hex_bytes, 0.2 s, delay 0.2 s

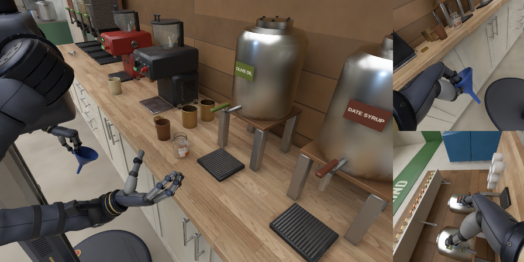R -98 375 413, 48 -68 55, 78 6 -62, 96, tips 15 -12 123, 21 105 125, 4 107 125, -13 107 122, -28 104 103. L -586 679 849, 22 95 -20, -97 20 -14, 0, tips 16 -39 124, 23 -53 125, 6 -50 125, -10 -43 56, -22 -42 51. Camera 1557, 0 55 83, 100 0 0

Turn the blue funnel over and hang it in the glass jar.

800800800800800800000800800800800800800800800800800800800800800800800800800800800800FFF800800800800800800800800800800800800800800800
